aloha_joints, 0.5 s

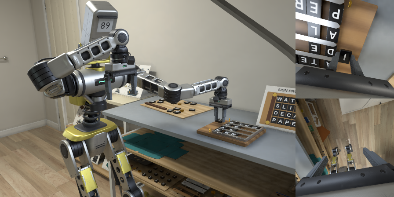R joints 109 33 -74 100 -68 112 -106, 386 -120 307, 0 0 -100, 0 -100 0, 110. L joints 75 0 78 72 -71 -96 -160, 458 502 54, 0 0 -100, -100 0 0, 33. Torso joints 399. Base. Camera 1125 -717 519, -69 68 -24, 71 70 -4
[1.302, -0.004, 1.359, 1.260, -1.246, -1.682, -2.785, 0.30, 1.897, 0.577, -1.290, 1.753, -1.193, 1.955, -1.851, 1.00, 0.399, 0.000, 0.000, 0.000]

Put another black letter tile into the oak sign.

[1.270, 0.007, 1.377, 1.220, -1.220, -1.645, -2.759, 0.23, 1.896, 0.575, -1.291, 1.750, -1.194, 1.955, -1.852, 1.00, 0.399, 0.000, 0.000, 0.000]
